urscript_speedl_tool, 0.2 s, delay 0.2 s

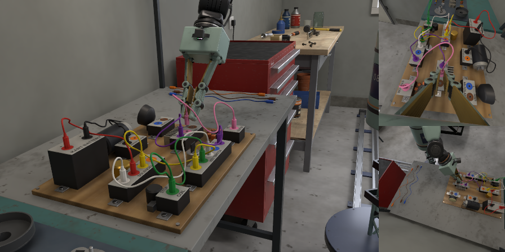R -12 301 935, -25 83 -49, -90 -2 43, 11. Base. Camera 397, -2 34 94, 100 5 0

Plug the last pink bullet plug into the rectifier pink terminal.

speedl(in_tool([0.000, 0.001, 0.019, 0.00, 0.00, 0.00]), a=5)
rq_move(254)
set_base([0.000, 0.000, 0.00])
